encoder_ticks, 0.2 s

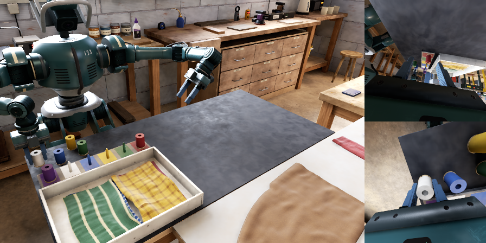R joints 87 63 -90 120 -92 89 -124, 389 -254 42, 0 0 -100, -1 100 0, 36. L joints 89 64 -76 77 127 -95 -77, 479 325 170, -7 -64 -76, 100 -10 0, 58. Torso joints 291. Base. Camera 1314 -293 651, -70 51 -50, 58 81 2
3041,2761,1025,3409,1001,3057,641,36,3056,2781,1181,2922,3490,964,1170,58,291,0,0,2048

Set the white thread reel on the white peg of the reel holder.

3070,2762,1051,3408,1040,3095,638,29,3056,2781,1181,2922,3490,964,1170,58,291,0,0,2048
